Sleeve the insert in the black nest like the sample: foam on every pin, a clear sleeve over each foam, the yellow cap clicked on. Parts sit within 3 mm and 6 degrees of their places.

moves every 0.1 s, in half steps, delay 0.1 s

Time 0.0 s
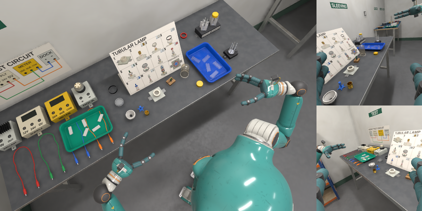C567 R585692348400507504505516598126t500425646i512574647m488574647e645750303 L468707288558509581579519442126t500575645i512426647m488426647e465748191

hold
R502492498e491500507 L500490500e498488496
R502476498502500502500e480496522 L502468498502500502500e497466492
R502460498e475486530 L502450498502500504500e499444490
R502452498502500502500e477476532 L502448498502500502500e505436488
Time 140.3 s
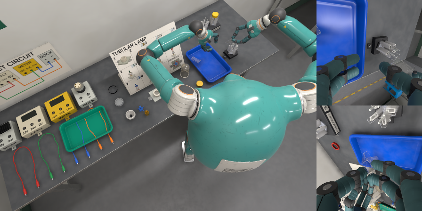C567 R603721448444581516530538413001t500489646i512511647m488504645e687691387 L570729442554581520571442540031t500524645i512477647m488476647e474692395

R509494515466548495500 L484510500526550525500
R507494515468546495500 L484512500524550523500
R507494515468548495500 L486512501522550522500
R507496513468548495500 L490514501520550522500
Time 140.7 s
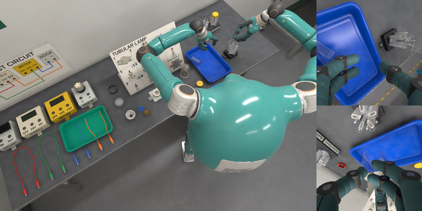C567 R605720451452587513497513401001t500489646i512511647m488504645e684687391 L566732443546587517588453499031t500524645i512477647m488476647e474689396

R509496513470550495500 L490516501520552522500
R509498515471550493500 L490518501520552520500
R507498515473550493500 L490518501518554520500
R505498513475552491500 L490518501516554522500
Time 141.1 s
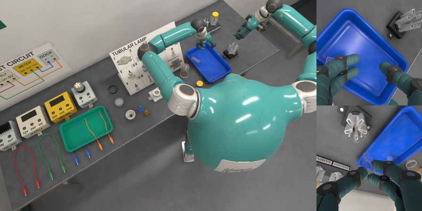C567 R607719453459591509461491408001t500489646i512511647m488504645e680684395 L564735443539591514586470458031t500524645i512477647m488476647e476687398

R509500513475552491500 L490516501514554520500
R509500515477552492500 L490516501514554520500
R507504515477552490500 L490516501514556520500
R507502515479552490500 L490516501512556519500
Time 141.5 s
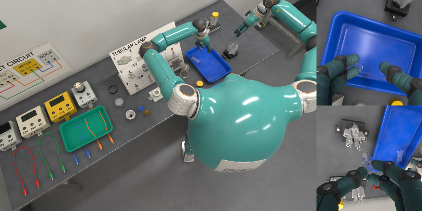C567 R609719456468594505428479434001t500489646i512511647m488504645e675680398 L561739443530595511564489424031t500524645i512477647m488476647e479685399

R507502515479552490500 L490518501508556517500
R507500515481554490500 L490518501508556517500
R507500515483554488500 L490516501508556517500
R509502513483554488500 L490516501506556517500
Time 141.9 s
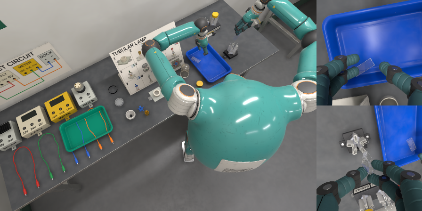C567 R610719459476597501407477472001t500489646i512511647m488504645e670678401 L558743443521598507526502404031t500524645i512477647m488476647e482684401

R509502515485554488500 L490518501504558517500
R507504515487554487500 L490518501502558516500
R507502515487556487500 L492516501503558514500
R507502513489554487500 L490516501501556514500
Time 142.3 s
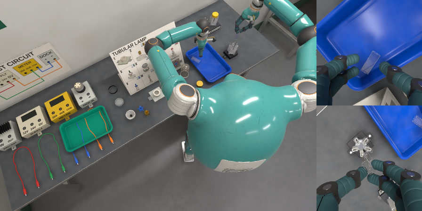C567 R612720462485599498402486515001t500489646i512511647m488504645e664675404 L556747443511599504482506402031t500524645i512477647m488476647e485683403

R507504513489552487500 L490520501501554514500
R505514511491542489500 L492524499499546510500
R503520508495532491500 L494530499499536508500
R504520504499518494500 L496528502499520506500
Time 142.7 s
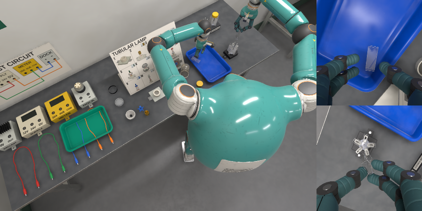C567 R614721465492599493414497551001t500489646i512511647m488504645e657674406 L554752443503600501445503417031t500524645i512477647m488476647e489683404

R502518502 L500522500500508502500
R500512500 L500512500
R500504500500500500500
hold
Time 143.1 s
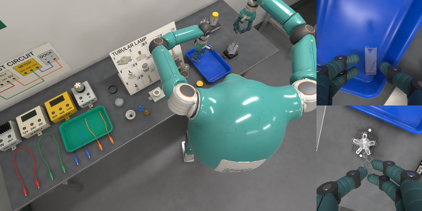C567 R615725466495600493418500558001t500489646i512511647m488504645e656675406 L553756443501600501437501423031t500524645i512477647m488476647e490685404

hold
R498500500
hold
R498500500
R498500500
R498500500
hold
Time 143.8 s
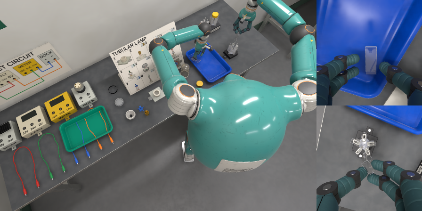C567 R614725466495600493419500558001t500489646i512511647m488504645e656675406 L553756443501600501437501422031t500524645i512477647m488476647e490685404

hold
R500504500500504500500 L503506510502498500500
R500508498500508500500 L506514521504494498500
R500514496500508500500 L506520525504494496500
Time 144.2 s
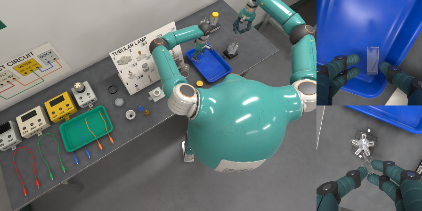C567 R614726465495600493420500560001t500489646i512511647m488504645e656675406 L554757445501600502438502422031t500524645i512477647m488476647e491686404

R502516496500508502500 L504520522502494496500
R502522498 L505518513
R500524500500502500500 L504512504
R498522502 L506508505
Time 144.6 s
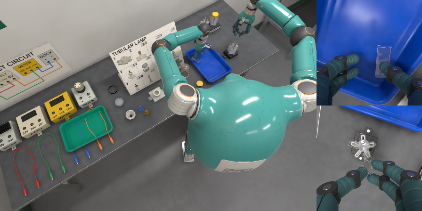C567 R614730465494600493423499563001t500489646i512511647m488504645e658677406 L555761449503600503441504420031t500524645i512477647m488476647e493688404

R500518500 L508502505
R500514498 L508496503
R500508498 L504490500
L497488488500500502500
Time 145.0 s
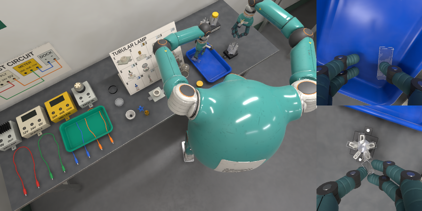C567 R614734465494600493423499563001t500489646i512511647m488504645e658680406 L556761449503600503441504420031t500524645i512477647m488476647e495689405

R500500500 L492488477498500504500
L493490473496500504500
L494494477
L495498487
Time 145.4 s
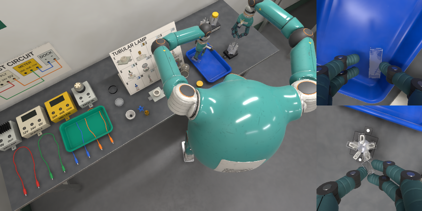C567 R614734465494600494423499563001t500489646i512511647m488504645e658680406 L555759445501600502441502420031t500524645i512477647m488476647e493687404

hold
hold
L500500500
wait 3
R502500500
hold
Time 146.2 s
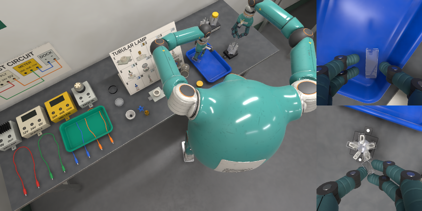C567 R614734465494600494423499563001t500489646i512511647m488504645e658680406 L554759444501600501441501420031t500524645i512477647m488476647e491687404

hold
hold
L498510500
R500502498 L496520500
R500506498498500502500 L496526498
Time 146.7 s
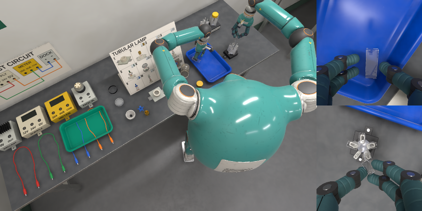C567 R614734465494600494423499563001t500489646i512511647m488504645e658680405 L554759444501600501441502420031t500524645i512477647m488476647e491687404

R500508500 L498524500
R500510500500500500500 L500518500
R500508500 L500510500
R500506500
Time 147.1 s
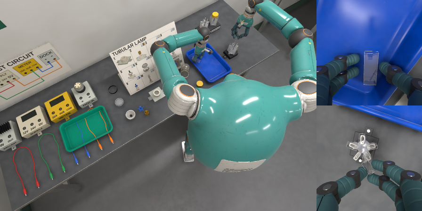C567 R614735465493600493423499563001t500489646i512511647m488504645e658681405 L554765444501600501441501420031t500524645i512477647m488476647e492690404

hold
hold
hold
R500502498502500500500e502508496 Lt500496500i500505500m500505500
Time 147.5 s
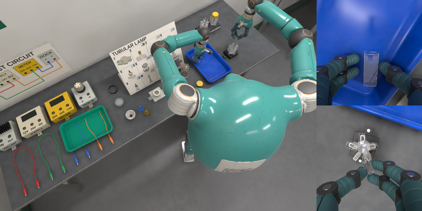C567 R614736465493600493423499563001t500489646i512511647m488504645e658681405 L554765444501600501441501420031t500524645i512477647m488476647e492690404

R498504496504498498500e509510495
R498508496508496499500 Lt500498500i500501500m500502500
R501516494508492499500 Lt500499500i500501500m500501500
R500518496506490499500 Lt500499500i500501500m500501500
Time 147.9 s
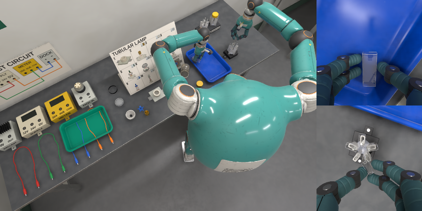C567 R614737464494600496422498562001t500489646i512511647m488504645e660683405 L554765443501600501441501420024t500521645i512480647m488480647e492690404

R500526498506488499500
R498530498504488500500
R498532498502490500500 Lt500501500
R498524500500494500500 L500498500t500499500i500501500m500501500
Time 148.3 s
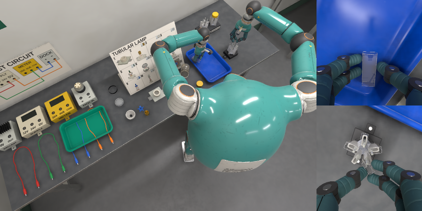C567 R614743463495600500417496555001t500489646i512511647m488504645e662685403 L554765444501600501441501420022t500520645i512481647m488481647e492690404

R500514502500496500500t500503499i500494498
R500506500t500501499i500498499 L500494500
Rt500499500i500501500m500501500 L500488500m500501500
Rt500498500i500502500m500503500 L500470500i500502500
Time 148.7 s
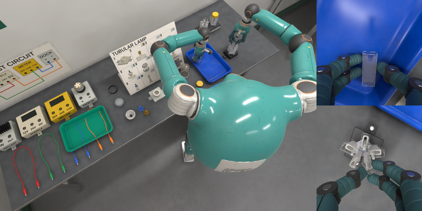C567 R614746463495600500415496552001t500489646i512511647m488504645e661687403 L554764444501600501441501420022t500520645i512481647m488481647e492690404

R500498500t500497500i500503500m500504500 L502456500498496500500
R500488500t500496500i500504500m500505500 L504450500498486498500
R502474500m500506501 L506450499501476494500m500502499
R500456500500498500500i500501500m500506501 L508460499501462490500
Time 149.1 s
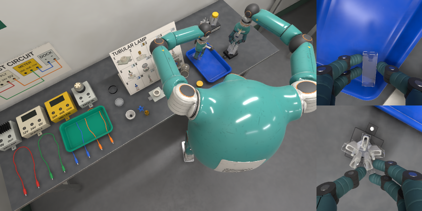C567 R614745463495600500415496552008t500486646i512514647m488507645e661687403 L554756444501600501445501417021t500520645i512482647m488481647e491685404

R498444500500494502500t500497500i500502499m500507501 L510474499501452488500t500498500
R498448498502484504500i500501499m500506501 L510482501499446486500i500501499m500501500
R499458494504470504500 L512484501499444486500
R499474490507458507500 L512486499497444486500
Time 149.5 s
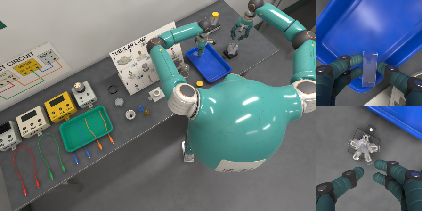C567 R614735463493600501412494547016t500483646i512516647m488515646e663682404 L556749444509600503476506403021t500520646i512482647m488482646e487684403

R497484490509450511500 L512484499495444485500m500501500
R497490488509448511500 L512484499496444483500t500499500
R495490487511446509500 L512484499496446483500
R495488489513446509500 L510484499492446483500
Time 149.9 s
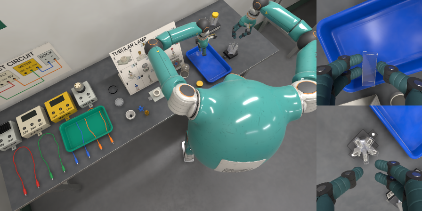C567 R613730461486599503402486512018t500482646i512517647m488516647e668681401 L559745444518598507520503402021t500520646i512482646m488482647e484684402

R497488490513448509500 L510484501492446483500
R497490488513448509500 L512484501490446483500t500499499
R497490488515446510500 L512484499490446481500
R497488490517448508500 L512484499488446481500
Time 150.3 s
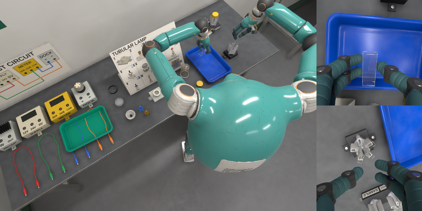C567 R612728458478597506407480470018t500482646i512517647m488516647e673681399 L562742444527596510557492418021t500520646i512482646m488482647e482686400

R495488487517448508500 L512484499486446480500
R495488489519448508500 L512484499486448480500t500498500
R497490490519448506500 L510486499484448480500
R497488488521450506500 L510484499482450480500
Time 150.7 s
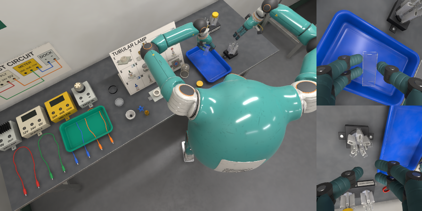C567 R611725456469595509427482433018t500482646i512517647m488516647e678682396 L565738443536592513583475449021t500520645i512482646m488482647e479688399

R497488488523450506500 L512484499482450480500
R497490488523450506500 L514486499480450478500
R495490489525450507500 L514488501480450478500t500499499
R495492487526450505500 L516490500478452478500
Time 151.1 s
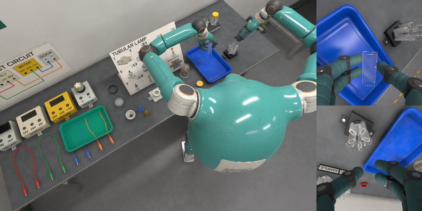C567 R610722454461591511459494409018t500482646i512517647m488516647e682683393 L568735443544588516590457488021t500520646i512482646m488482647e477690397

R495492487526452505500 L518492498478452478500
R495494487528452505500 L518492500476452477500
R495494485530452505500 L518494500474452477500i500501500
R496496483530454505500 L518492500474454477500t500498500
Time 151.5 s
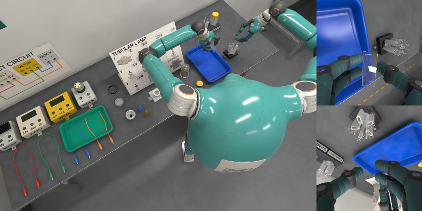C567 R609720451453587514495513401018t500482646i512517647m488516647e686685389 L572733443552583519578445529021t500520645i512482646m488482647e477693396

R495498485532454503500 L518492500474456475500
R493498485534454503500 L518492500472456475500
R493496485534456503500 L518494500472456475500
R495496485534456503500 L518494500470458475500
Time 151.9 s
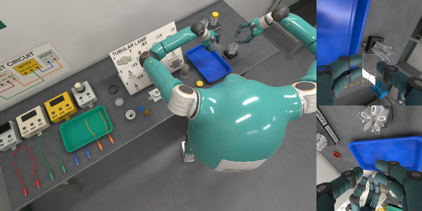C567 R607720448446582517529537411018t500482646i512517647m488516647e689688385 L576731443559578522552443564021t500520646i512482647m488482647e477698395

R496498483534456503500 L518494500468458475500t500499500
R494498483536458502500 L518494500468460475500
R493498485538458502500 L520496500470462475500i500501500
R493498485538460502500 L522502502476468479500
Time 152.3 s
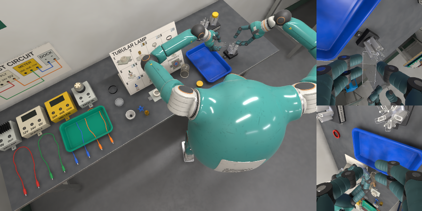C567 R606719444439577519553558438018t500482646i512517647m488516647e693691381 L580729443566571524517455587021t500520646i512482647m488482647e478703393

R493500485536462502500 L524510504482478484500
R487508491532468501500 L521512506489488491500
R476516496524476500500 L516512506
R470526503514484501500 L508508503500498500500
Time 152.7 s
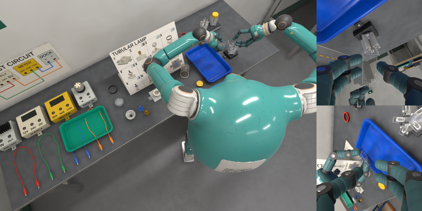C567 R603719441433571521566570473018t500482646i512517647m488516647e694695378 L585730444570567526496467594021t500520646i512482647m488482647e482708393

R467530507506492501500 L502502500
R475526508
R483516504
hold
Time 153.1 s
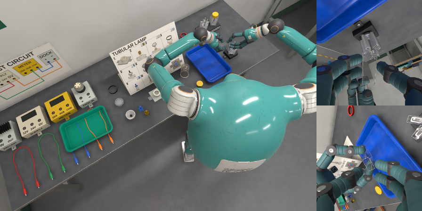C567 R597724442431570520568572483018t500482646i512517647m488516647e690699380 L586731445569567527495468594021t500520646i512482647m488482647e483709393

L500500500
R500500500
hold
Rt500501500
R500502502502500502500t500505498i500497499m500497499
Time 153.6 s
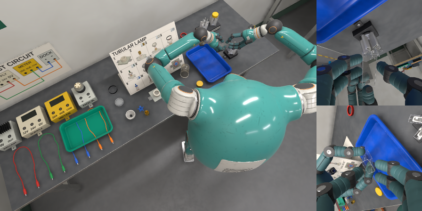C567 R596726443431570520568572483018t500482646i512517647m488516647e690700381 L586731445569567527495467594021t500520646i512482647m488482647e483709393

Rt500504500i500497500m500497500
Rt500505500i500495500m500495500
Rt500504500
Rt500505500i500496500m500495500
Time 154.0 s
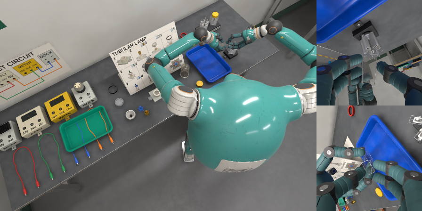C567 R596726443431569521567572483009t500487646i512513646m488513647e690701380 L586731445569567527495467594021t500520646i512482647m488482647e483709393

Rt500505500i500495500m500495500
Rt500499500i500499500m500495500
Rt500499500i500500499m500495500
Rt500503499i500497499m500499500
